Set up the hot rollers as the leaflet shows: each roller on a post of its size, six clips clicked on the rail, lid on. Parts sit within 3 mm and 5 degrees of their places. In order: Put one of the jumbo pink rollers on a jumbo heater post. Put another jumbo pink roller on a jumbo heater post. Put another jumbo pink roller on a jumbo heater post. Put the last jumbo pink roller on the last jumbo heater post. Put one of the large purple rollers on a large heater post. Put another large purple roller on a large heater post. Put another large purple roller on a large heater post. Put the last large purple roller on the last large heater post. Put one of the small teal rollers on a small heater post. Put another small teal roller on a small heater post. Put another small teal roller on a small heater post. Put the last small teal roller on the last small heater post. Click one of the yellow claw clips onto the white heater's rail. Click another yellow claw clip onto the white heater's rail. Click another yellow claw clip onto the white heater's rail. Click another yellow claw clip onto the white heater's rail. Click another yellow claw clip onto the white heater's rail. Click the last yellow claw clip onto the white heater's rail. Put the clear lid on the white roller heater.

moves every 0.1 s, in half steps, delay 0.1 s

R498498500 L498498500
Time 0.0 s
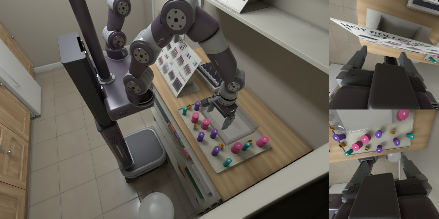C552 R556650355500600500543500410094e508545370 L512645518499600500543500410094e464545489

B498500496
B492498486
R496498499 B484497472
B476495457
B469494445
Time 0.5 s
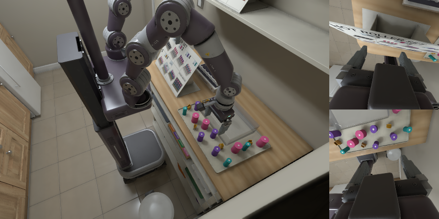C552 R546650343500600499536499407094e499545361 L515645509499600499537500407094e464545483

B463494435
B459494429
B458493426
B457493424
B458494426
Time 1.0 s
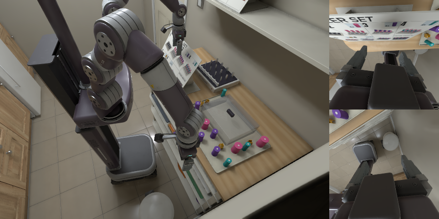C552 R505650305500600500511500401094e464545336 L517644474499600500512500401094e462545462

B461494431
B466494440
B472495451
B479496464
B488498478
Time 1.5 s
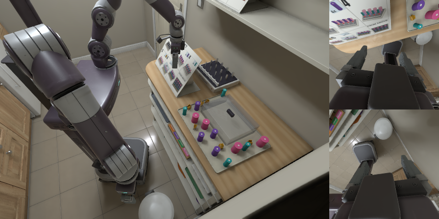C552 R466650285501600500491500400094e433545323 L511644448500600500491500400094e456546447

B495499490
B500502492
L503502503 B502505485
B503509474
B503512464
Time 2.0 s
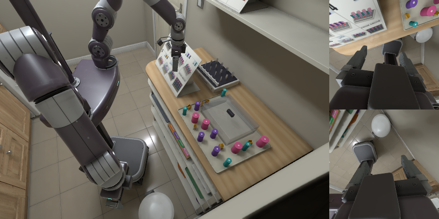C552 R461650283500600500486500401094e429545322 L514645444499600500487500401094e457546446

B504515454
B505517445
B506520437
B507522431
B507523426
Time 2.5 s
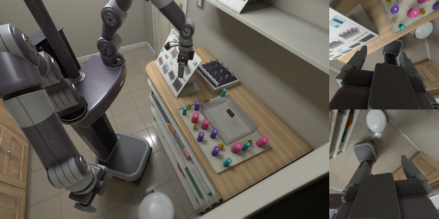C552 R438650281500600500465500406094e415545326 L525645426499600500465500406094e471546440

B507525421
B508526419
B508526419
B508526417
B508525419
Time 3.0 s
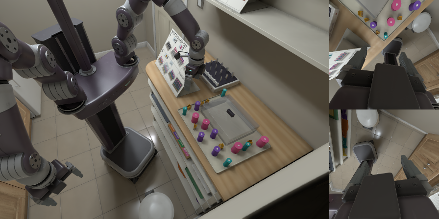C552 R410650285500600500441500419094e402545334 L533645403499600500442500419094e483546431

B508525421
B507523426
B506522432
B506519439
B505517445
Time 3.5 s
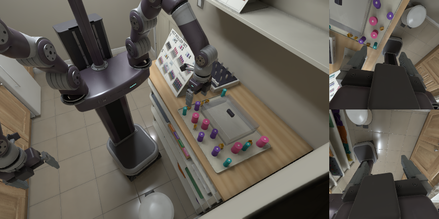C552 R383650298500600500421500439094e388545348 L534645375499600501421500439094e495546415

B504515454
B503512463
B502508474
B501505484
hold
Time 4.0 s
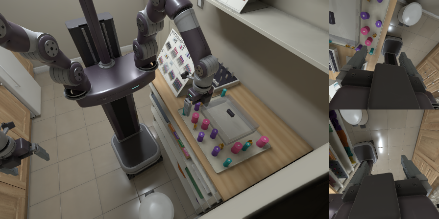C552 R373650305500600500414500450094e384545355 L532645363500600501414500449094e498546408

hold
hold
hold
hold
E503500
E519502
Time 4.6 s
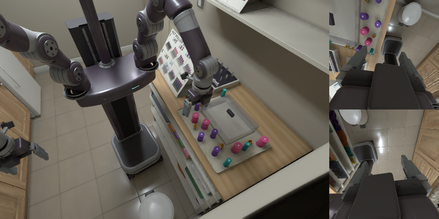C552 R372650305500600500414500450094e384545355 L532645363500600501414500449094e498546408

E546504
E579507
E610510
E635513
E652515
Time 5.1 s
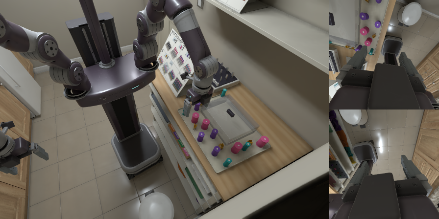C552 R372650305500600500414500450094e384545355 L532645363500600501414500449094e498546408

E657515
E654514
E639513
E616511
E584508
